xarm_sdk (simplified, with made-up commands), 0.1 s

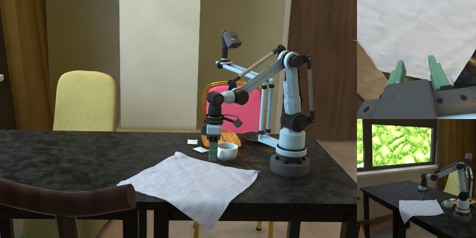R 363 -55 118, -1 0 -100, -67 -74 0, 46. Camera 1416 1206 717, -56 -79 -27, -82 57 2
arm.set_servo_cartesian([362.8, -54.8, 118.4, 179.9, 0.4, -42.1])
arm.set_gripper_position(419)

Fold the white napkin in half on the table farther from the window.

arm.set_servo_cartesian([426.7, -56.0, 103.4, 180.4, 0.3, -50.1])
